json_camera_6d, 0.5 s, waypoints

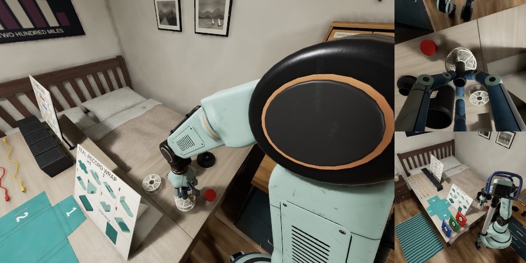R -55 237 580, 3 75 66, -99 10 -8, 18, tips 0 -18 146, 15 7 145, -15 8 145. Base. Camera 719, 0 -75 -66
{"arm": {"position": [-0.055, 0.237, 0.580], "rotation": [0.125, 0.649, -0.750, -0.992, 0.102, -0.077], "gripper": 0.018, "thumb": [0.000, -0.018, 0.146], "index": [0.015, 0.007, 0.145], "middle": [-0.015, 0.008, 0.145]}, "base": [0.000, 0.000, 0.000]}

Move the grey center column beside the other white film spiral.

{"arm": {"position": [-0.055, 0.258, 0.598], "rotation": [0.134, 0.649, -0.749, -0.991, 0.108, -0.083], "gripper": 0.004, "thumb": [0.001, 0.000, 0.138], "index": [-0.007, -0.005, 0.132], "middle": [0.005, -0.004, 0.132]}, "base": [0.000, 0.000, 0.000]}
